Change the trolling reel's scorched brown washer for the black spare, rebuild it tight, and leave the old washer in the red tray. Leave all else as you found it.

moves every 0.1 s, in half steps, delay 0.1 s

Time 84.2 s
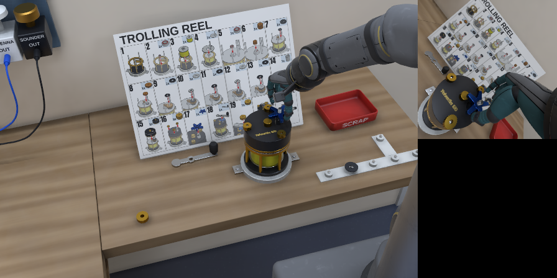C544 R529668444500600500461500592033t513508605i513569606m505537562e568576362

R503498493t500503500
R503498493t500504500i500495500
R503500493t500504500i500496500
R503500493t500504500i500495500
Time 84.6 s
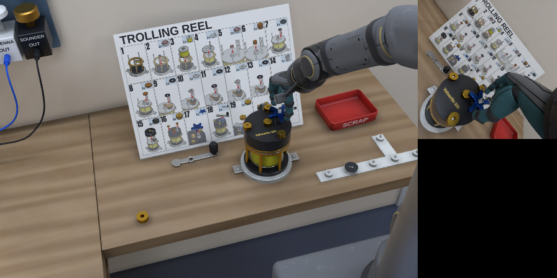C544 R529668443500600500461500592026t513511605i513564606m505537562e568576361

R503498493t500504500i500496500
R503498495t500504500
Rt499505500
Rt500501500i500498500
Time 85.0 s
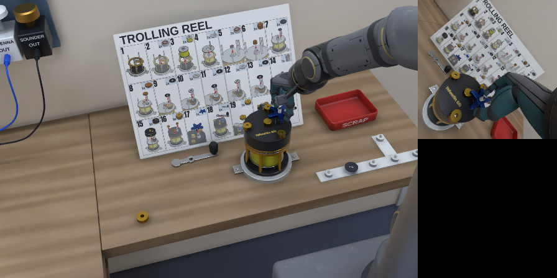C544 R530667442500600500461500592021t513515605i513560606m505537562e568575360

R500500500t500505499i500494499m500500499
Rt500503500i500497500m499500500
Rt500502500m500500501
R502498500t500506499i500495499m500500499
Rt500501500i500499500m501500500
